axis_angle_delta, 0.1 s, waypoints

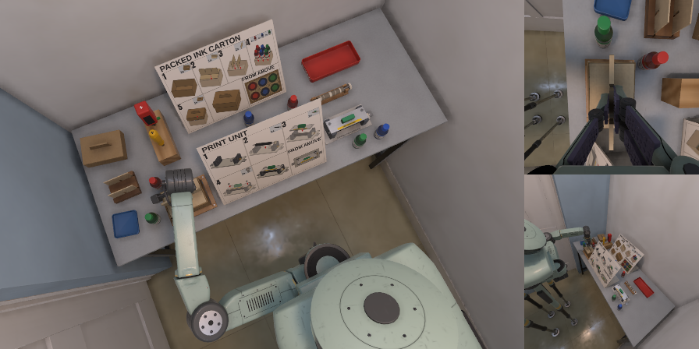R 622 312 142, 9 20 -97, 100 -2 9, 5. Base. Camera 335 146 1295, 20 -10 -97, -43 -90 0

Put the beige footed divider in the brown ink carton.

position: 0.3 -0.2 -1.5; rotation: 0.33 0.80 0.51 0.1; gripper: 0.0
base: 0.0 0.0 0.0
